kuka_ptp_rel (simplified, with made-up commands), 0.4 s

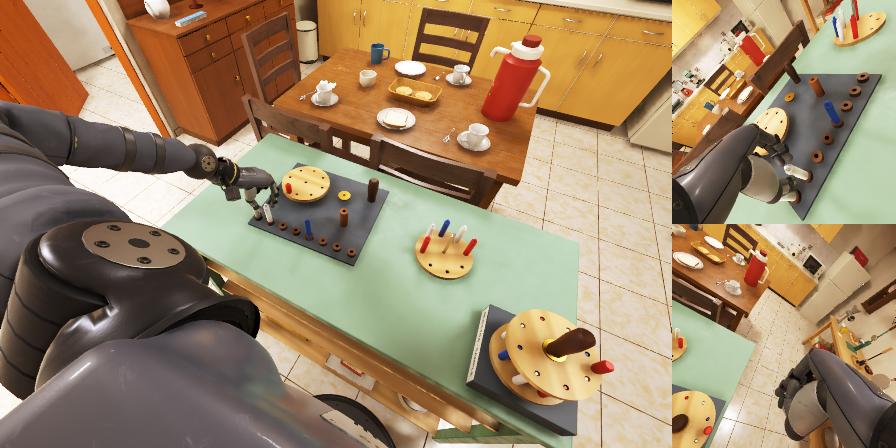R joints -25 131 31 114 94 -49 53, 530 -275 406, 0 0 -100, 100 0 0, 0, tips 21 44 80, 18 48 125, 6 44 75, -10 40 66, -23 39 60. L joints 43 98 -84 101 108 -13 -26, 388 520 90, 0 0 -100, -98 21 0, 18, tips 15 -30 125, 24 -64 126, 7 -63 125, -10 -40 66, -21 -39 59. Torso joints 829. Base. Head 39 52. Camera 108 47 673, 48 38 -79, 63 -78 0

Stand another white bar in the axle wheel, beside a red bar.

R: PTP_REL {A1 0.12, A2 -0.10, A3 -0.04, A4 0.10, A5 -0.03, A6 -0.04, A7 0.00}
L: PTP_REL {A1 -0.29, A2 -1.01, A3 -0.92, A4 -0.90, A5 1.01, A6 1.18, A7 -1.32}
L: GRIP(0.0)
L: SET_thumb({thumb_x 0.6, thumb_y -6.8, thumb_z -1.9})
L: SET_index({index_x -0.4, index_y 4.2, index_z -1.4})
L: SET_middle({middle_x -0.5, middle_y 3.4, middle_z -1.4})
L: SET_ring({ring_x 0.0, ring_y 0.0, ring_z -1.0})
L: SET_little({little_x -0.2, little_y 0.0, little_z -1.0})
